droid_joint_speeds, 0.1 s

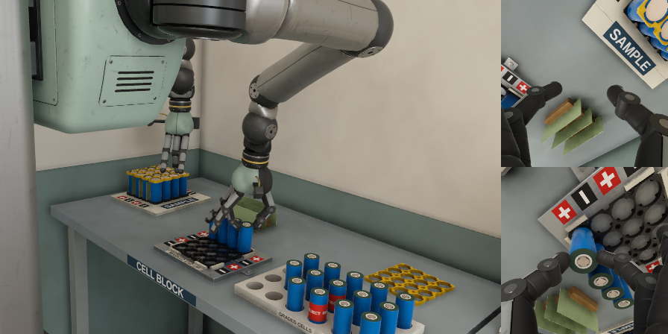R joints 89 8 -118 92 -54 -4 29, 481 29 89, 4 13 -99, -81 58 5, 25, tips 0 -23 144, 23 79 145, 0 19 146, -23 84 143. L joints 100 48 -123 91 -64 6 -9, 548 346 156, 0 0 -100, 78 62 0, 47, tips 0 34 145, 23 -100 132, 0 -32 147, -23 -100 132. Torso joints 892. Base. Camera -371 -715 511, 73 64 -25, 67 -74 5

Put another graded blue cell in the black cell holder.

[-0.01, -0.23, -0.01, -0.37, -0.20, 0.32, -0.06, 0.92, 0.000, 0.000, 0.000, 0.000, 0.000, 0.000, 0.000, 0.000, 0.000, 0.000, 0.000, 0.000, 0.01, -0.01, 0.00, 0.02, -0.01, -0.01, 0.02, 0.63, 0.000, 0.000, 0.000, 0.000, 0.000, 0.000, 0.000, 0.000, 0.000, 0.000, 0.000, 0.000, 0.000, 0.000, 0.000, 0.00]
